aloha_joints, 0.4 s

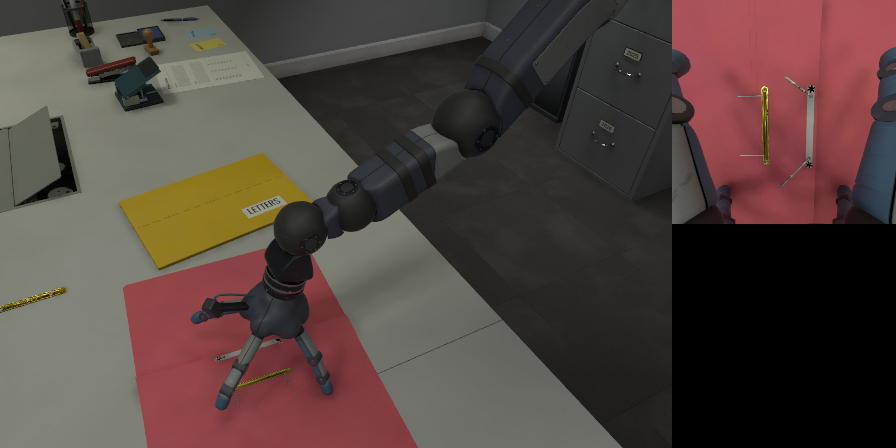R joints -3 39 40 4 -60 138, 572 12 20, 31 -2 -95, -72 -66 -22, 150, tips 0 -112 127, 114 0 129, 1 114 129, -114 -1 128. Torso joints 409. Base. Camera 699 530 726, -34 -69 -64, -90 44 0
[-0.048, 0.678, 0.694, 0.076, -1.055, 2.403, 1.00, 0.000, -0.112, 0.127, 0.114, 0.000, 0.129, 0.001, 0.114, 0.129, -0.114, -0.001, 0.128, 0.409, 0.000, 0.000, 0.000]

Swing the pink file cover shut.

[-0.051, 0.639, 0.736, 0.081, -1.029, 2.402, 1.00, 0.000, -0.114, 0.127, 0.115, 0.000, 0.128, -0.001, 0.112, 0.130, -0.112, 0.001, 0.129, 0.408, -0.035, 0.001, 0.008]
